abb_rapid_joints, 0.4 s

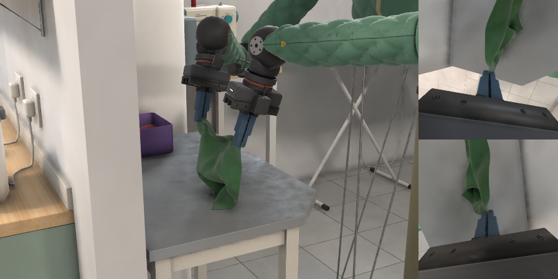R joints 34 22 -55 113 36 -90 -39, 659 61 176, 25 27 -93, 94 18 30, 2. L joints 50 62 -76 124 51 -69 -18, 628 272 176, 28 -10 -96, -95 -15 -26, 2. Torso joints 891. Base. Camera 1019 1442 560, -25 -92 -30, -96 27 -2
T_ROB_R: MoveAbsJ [33.7,22.1,-55.3,112.6,35.8,-89.8,-39.2], vmax, fine, tool0;
T_ROB_R: g_MoveTo 2.3;
T_ROB_L: MoveAbsJ [50.0,62.2,-75.8,123.6,50.7,-69.3,-18.1], vmax, fine, tool0;
T_ROB_L: g_MoveTo 2.4;
Set_torso [890.8];
Set_base [0.0,0.0,0.0];

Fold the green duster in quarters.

T_ROB_R: MoveAbsJ [32.2,22.9,-55.0,118.6,33.2,-90.9,-36.9], vmax, fine, tool0;
T_ROB_R: g_MoveTo 0.0;
T_ROB_L: MoveAbsJ [49.3,65.7,-75.1,129.9,48.1,-70.5,-14.3], vmax, fine, tool0;
T_ROB_L: g_MoveTo 0.0;
